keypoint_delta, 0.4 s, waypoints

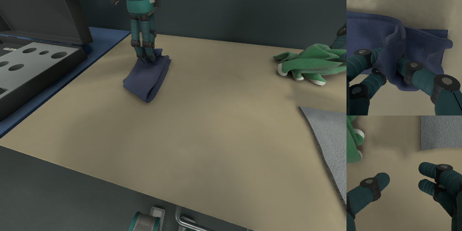R 318 94 221, 0 100 0, -25 0 -97, 34, tips 0 -26 145, 12 25 147, -12 25 147. L -69 168 359, 0 100 -1, 24 1 97, 0, tips 0 -3 143, 12 -25 144, -12 -13 150. Base. Head 15 54. Camera 373, 0 81 59, 100 0 0

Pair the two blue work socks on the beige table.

R500500499t500500500i500501500m500501500 L506510507508500544492500460t500536503i500488502m500482497 B499500500 E500500
